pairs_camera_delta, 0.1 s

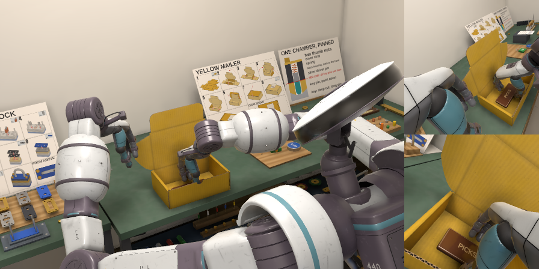R -39 164 1750, 5 89 45, -44 -38 81, 59, tips 22 17 153, 30 97 155, 6 97 155. L -227 72 1578, 31 86 41, -7 45 -89, 36, tips 21 -30 153, 30 -86 155, 6 -86 155. Base. Camera 1849, -5 -89 -45

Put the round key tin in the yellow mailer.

R: position x=-1 y=-26 z=-15 rotation rx=+0.0 ry=+0.0 rz=+0.0 grip=-1 thumb thumb_x=+0 thumb_y=+1 thumb_z=+0 index index_x=+0 index_y=+1 index_z=+0 middle middle_x=+0 middle_y=+0 middle_z=+0 | L: position x=+0 y=+0 z=+0 grip=+1 thumb thumb_x=+0 thumb_y=+0 thumb_z=+0 index index_x=+0 index_y=+0 index_z=+0 middle middle_x=+0 middle_y=+0 middle_z=+0 | base forward=+0 left=+0 turn_left=+0.0
